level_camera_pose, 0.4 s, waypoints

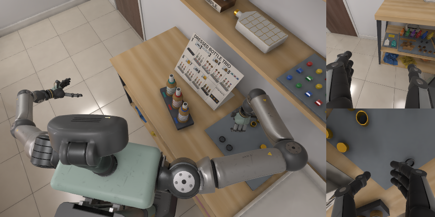R 390 1043 398, 1 100 -1, -8 -1 -100, 46, tips 0 -33 145, 23 31 147, 0 31 147, -23 31 147. L -652 1136 707, 58 56 59, 68 6 -73, 126, tips 0 76 145, 23 -74 146, 0 -73 147, -23 -74 147. Base. Camera 1155, -2 90 43, 100 3 0
R597761350501600499492499400046t500500500i500500500m500500500r500500500 L337784427558556559568506427126t500500500i500500500m500500500r500500500 B500500500

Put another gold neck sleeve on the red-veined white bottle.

R630766356502600500479500402046
